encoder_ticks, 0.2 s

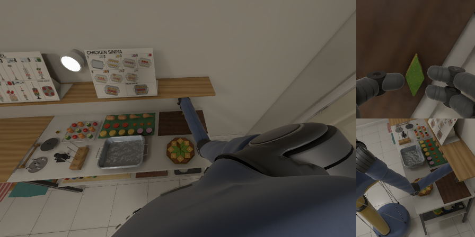R joints 22 11 8 78 32 -103 -40, 797 -486 45, 0 0 -100, 100 -5 0, 31, tips 0 -27 158, 15 26 160, -15 26 160. Torso joints 930. Base. Head -29 52. Camera 123 -43 949, 54 -30 -79, -48 -88 0
2296,2169,2139,2935,2415,878,1590,31,0,-27,158,15,26,160,-15,26,160,930,0,0,2048,1722,2634

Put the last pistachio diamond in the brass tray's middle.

2296,2164,2146,2924,2415,890,1590,31,0,-28,158,15,26,160,-15,26,160,930,0,0,2048,1723,2635
